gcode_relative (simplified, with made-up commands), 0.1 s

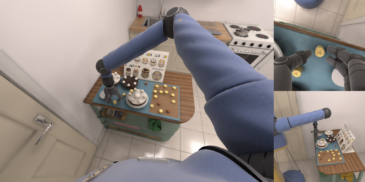R 659 106 875, 0 -1 -100, 16 99 -1, 39, tips 0 -32 176, 15 30 178, -15 30 178. Base. Head -8 51. Camera 133 -13 1634, 62 -9 -78, -14 -99 0

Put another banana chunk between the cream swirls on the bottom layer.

G91 G1 X-0.2 Y-0.3 Z-3.1 A0.0 B0.0 C0.0 S39.9
